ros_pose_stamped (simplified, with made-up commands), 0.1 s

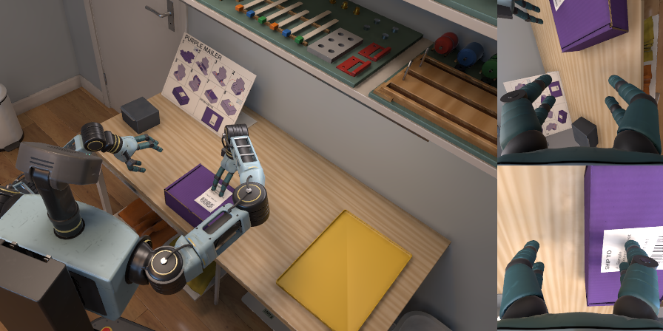R 582 -216 876, -2 1 -100, -92 38 2, 112, tips 19 -66 131, 19 71 129, -19 71 129, -19 -66 131. L 505 62 954, 55 -47 -70, -54 44 -72, 79, tips 18 48 131, 19 -48 131, -19 -47 131, -19 48 131. Base. Camera -375 -522 2031, 66 17 -73, 34 -94 8
right_pose: {position: {x: 0.5815, y: -0.2162, z: 0.8761}, orientation: {x: 0.555, y: -0.832, z: -0.008, w: 0.004}}
right_gripper: {position: 0.1117}
right_thumb: {thumb_x: 0.0186, thumb_y: -0.0657, thumb_z: 0.1311}
right_index: {index_x: 0.0186, index_y: 0.0706, index_z: 0.1294}
right_middle: {middle_x: -0.0186, middle_y: 0.0706, middle_z: 0.1290}
right_ring: {ring_x: -0.0186, ring_y: -0.0664, ring_z: 0.1310}
left_pose: {position: {x: 0.5051, y: 0.0625, z: 0.9539}, orientation: {x: -0.391, y: 0.833, z: -0.355, w: 0.162}}
left_gripper: {position: 0.0794}
left_thumb: {thumb_x: 0.0183, thumb_y: 0.0479, thumb_z: 0.1312}
left_index: {index_x: 0.0186, index_y: -0.0477, index_z: 0.1310}
left_middle: {middle_x: -0.0186, middle_y: -0.0474, middle_z: 0.1314}
left_ring: {ring_x: -0.0186, ring_y: 0.0482, ring_z: 0.1311}
base: {forward: 0.0000, left: 0.0000, turn_left: 0.000}

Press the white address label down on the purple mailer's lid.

right_pose: {position: {x: 0.5469, y: -0.2013, z: 0.8935}, orientation: {x: 0.555, y: -0.832, z: -0.001, w: -0.002}}
right_gripper: {position: 0.1114}
right_thumb: {thumb_x: 0.0186, thumb_y: -0.0660, thumb_z: 0.1308}
right_index: {index_x: 0.0186, index_y: 0.0696, index_z: 0.1294}
right_middle: {middle_x: -0.0186, middle_y: 0.0696, middle_z: 0.1300}
right_ring: {ring_x: -0.0186, ring_y: -0.0663, ring_z: 0.1311}
left_pose: {position: {x: 0.5151, y: 0.0887, z: 0.9595}, orientation: {x: -0.368, y: 0.837, z: -0.371, w: 0.164}}
left_gripper: {position: 0.0798}
left_thumb: {thumb_x: 0.0183, thumb_y: 0.0481, thumb_z: 0.1311}
left_index: {index_x: 0.0186, index_y: -0.0482, index_z: 0.1316}
left_middle: {middle_x: -0.0186, middle_y: -0.0478, middle_z: 0.1314}
left_ring: {ring_x: -0.0186, ring_y: 0.0484, ring_z: 0.1309}
